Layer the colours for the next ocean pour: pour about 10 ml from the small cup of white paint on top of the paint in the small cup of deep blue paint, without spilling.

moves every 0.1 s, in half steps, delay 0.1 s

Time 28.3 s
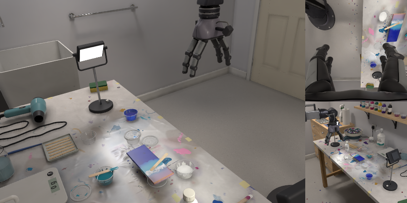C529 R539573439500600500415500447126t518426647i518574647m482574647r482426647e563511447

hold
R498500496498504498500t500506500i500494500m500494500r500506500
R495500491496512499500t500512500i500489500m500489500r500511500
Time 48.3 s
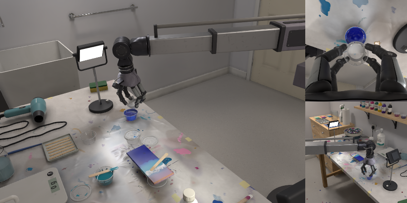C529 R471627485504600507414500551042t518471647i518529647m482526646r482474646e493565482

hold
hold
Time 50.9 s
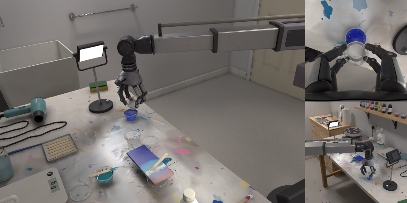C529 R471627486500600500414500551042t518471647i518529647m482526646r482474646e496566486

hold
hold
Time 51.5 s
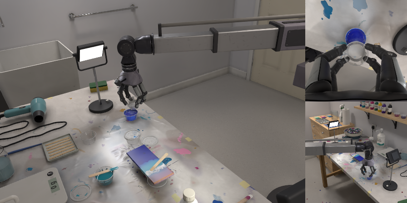C529 R471627486500600500414500551042t518471647i518529647m482526646r482474646e496566486

hold
hold
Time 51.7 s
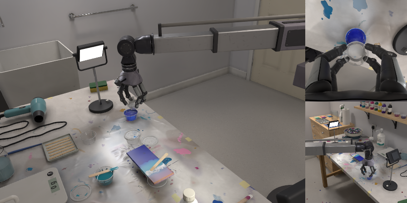C529 R471627486500600500414500551042t518471647i518529647m482526646r482474646e496566486

hold
hold
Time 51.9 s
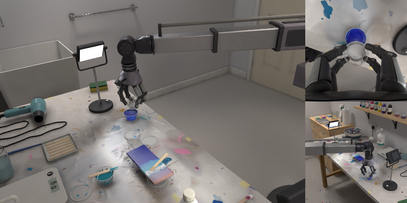C529 R471627486500600500414500551042t518471647i518529647m482526646r482474646e496566486

hold
hold
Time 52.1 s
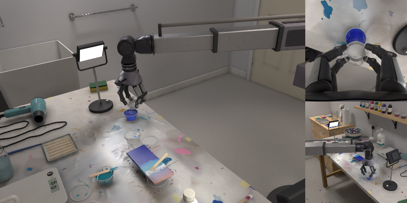C529 R471627486500600500414500551042t518471647i518529647m482526646r482474646e496566486

hold
hold
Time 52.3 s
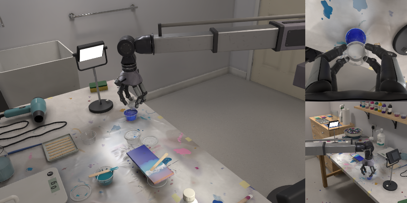C529 R471627486500600500414500551042t518471647i518529647m482526646r482474646e496566486

hold
hold
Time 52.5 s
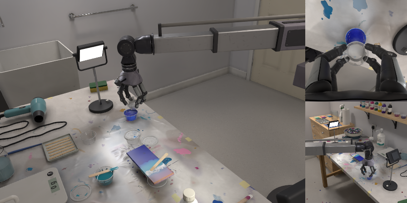C529 R471627486500600500414500551042t518471647i518529647m482526646r482474646e496566486

R519500488494506503500
R539498473489510507500
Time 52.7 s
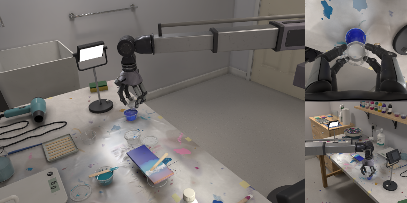C529 R471627486500600500414500551042t518471647i518529647m482526646r482474646e496566486

R561496454483516512500
R573494440480522515500
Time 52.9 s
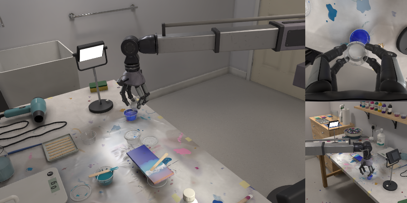C529 R475627483497600496416500555042t518471647i518529647m482526646r482474646e501565485

R578492430478526517500
R579490424480526517500
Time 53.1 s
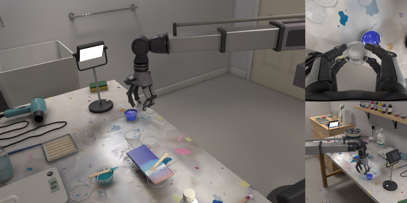C529 R482626476491599490421500561042t518471647i518529647m482526646r482474646e513565483

R571490423484524514500
R568490417485526512500
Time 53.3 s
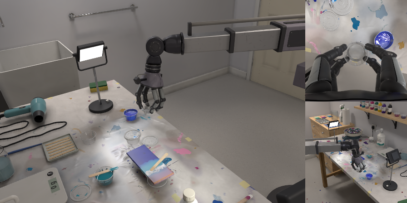C529 R491625467483597483428499569042t518471647i518529647m482526646r482474646e526565479

R562492414491526509500
R557496408495526507500
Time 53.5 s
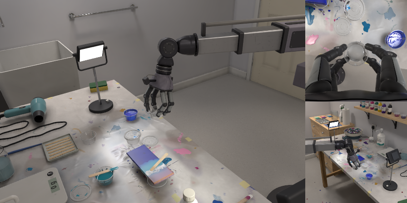C529 R498624458477595480435500576042t518471647i518529647m482526646r482474646e537565473

R551498405498526502500
R546500403500526500500
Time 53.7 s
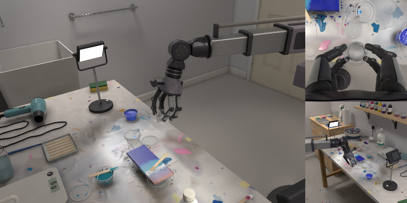C529 R504623448472594481443500582042t518471647i518529647m482526646r482474646e546566464

R540500400500526500500
R535500397498528500500
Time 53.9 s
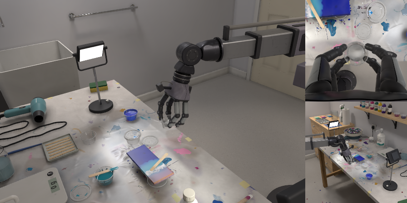C529 R509623437471594484451500587042t518471647i518529647m482526646r482474646e552565453

R527500398498526500500
R523500396498526500500
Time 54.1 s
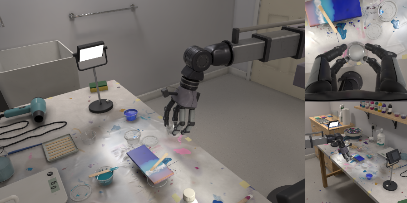C529 R512623428469594486458500591042t518471647i518529647m482526646r482474646e556565442

R519500393500526500500
R513502396500524500500
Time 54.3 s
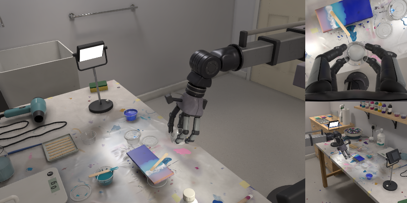C529 R515623417468594489468500595042t518471647i518529647m482526646r482474646e559565431

R508502416498518500500
R505500441498512498500
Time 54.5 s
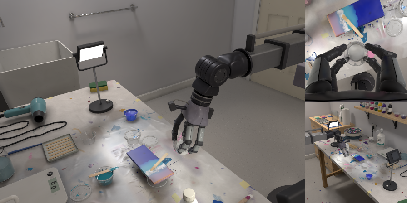C529 R517623402467594493479500598042t518471647i518529647m482526646r482474646e560566418

R502498469500508498500
R501500490500502500500
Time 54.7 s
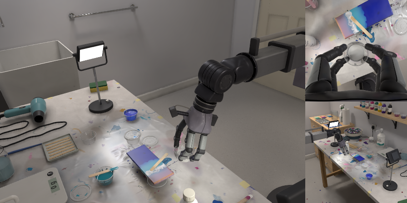C529 R518623397466594494483500599042t518471647i518529647m482526646r482474646e560566412

hold
hold
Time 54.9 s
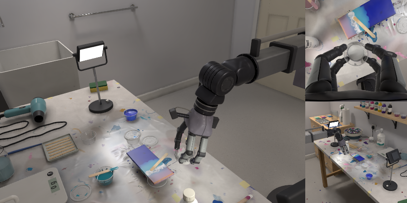C529 R518623394467594495486500599042t518471647i518529647m482526646r482474646e560565410

hold
R500508500e500508500
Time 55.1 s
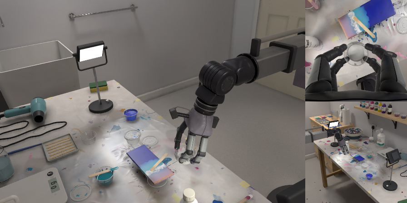C529 R518623394467594495485500599042t518471647i518529647m482526646r482474646e560565410

R500524500e500524498
R500540500e500538498
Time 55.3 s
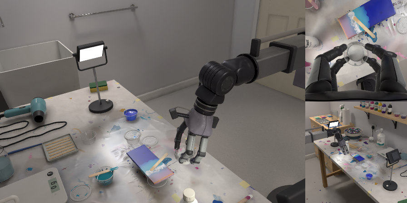C529 R518624395467594495485500599042t518471647i518529647m482526646r482474646e560566410

R500550500e498544498
R500550500e496544499
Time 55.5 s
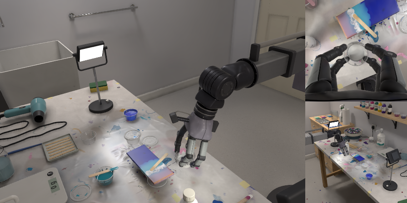C529 R518628394466594495485500599042t518471647i518529647m482526646r482474646e560570410

R500548500e498544498
R500536500e502536500
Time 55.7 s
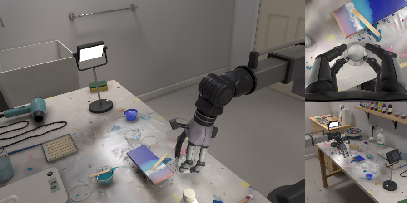C529 R518633395467594495485500599042t518471647i518529647m482526646r482474646e560575410

hold
R500502500
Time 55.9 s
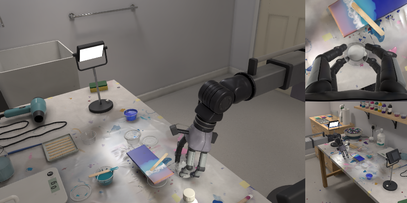C529 R518638394467594495485500599042t518471647i518529647m482526646r482474646e560580410

Rt500505498m500495499r500505499
hold
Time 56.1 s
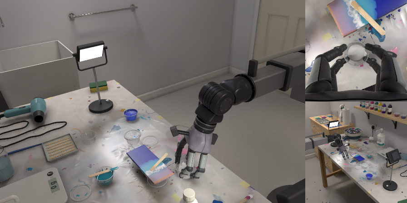C529 R518638395466594495485500599041t518471647i518529646m482526646r482474646e560580410

hold
hold
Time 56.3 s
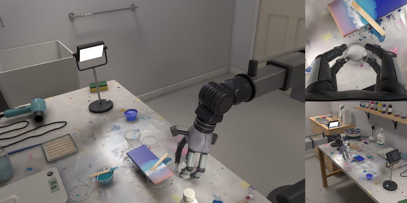C529 R518638394466594495485500599041t518472646i518529646m482526646r482474646e560580410

Rt500502500i500496500m500497500r500503500
Rt500500501i500499500m500499500r500501500
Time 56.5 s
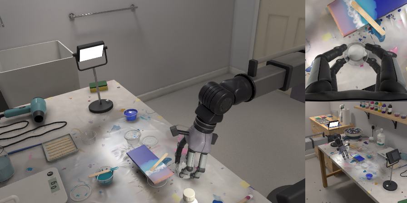C529 R518638394467594495485500599041t518472646i518529646m482526646r482474646e560580410

Rt500499500i500501500m500501500r500499500
Rt500499500i500502500m500502500r500498500
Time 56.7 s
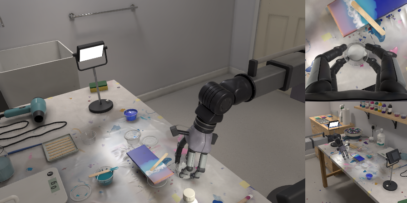C529 R518638394466594495485500599042t519471646i518529647m482526647r482473647e560580410

Rt500498500i500502500m500502500r500498500
Rt500497500i500503500m500503500r500497500
